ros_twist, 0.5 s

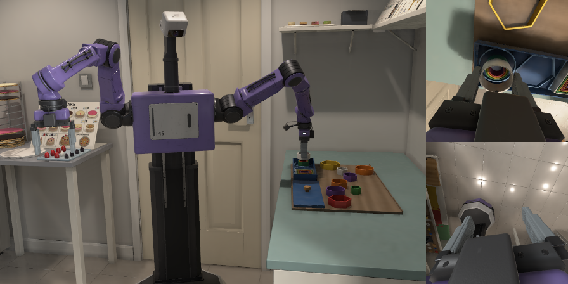R 521 -389 1064, 0 0 -100, 0 -100 0, 94. L -74 630 856, 1 0 -100, 95 -31 1, 61. Camera 1881 -90 1344, -97 14 -20, 14 99 -2

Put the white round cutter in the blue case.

right_twist: {linear: {x: 0.000, y: 0.000, z: 0.000}, angular: {x: 0.00, y: 0.00, z: 0.00}}
right_gripper: {position: 0.094}
left_twist: {linear: {x: -0.001, y: -0.002, z: -0.029}, angular: {x: 0.00, y: 0.00, z: 0.00}}
left_gripper: {position: 0.052}
